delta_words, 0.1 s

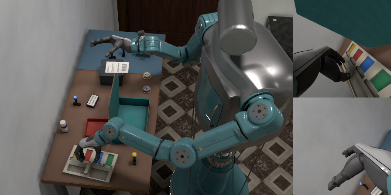R -198 1038 1120, -80 -5 -60, -60 14 79, 96, tips 15 -12 123, 21 106 124, 4 106 125. L -238 1299 739, -8 94 -33, 97 0 -24, 38, tips 15 -20 124, 21 -73 126, 4 -74 126. Base. Camera 2213, 0 77 63, 100 0 0

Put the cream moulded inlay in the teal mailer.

R right 0 L left 2 down 20 near 4 close 8t500496500i500505500m500505500
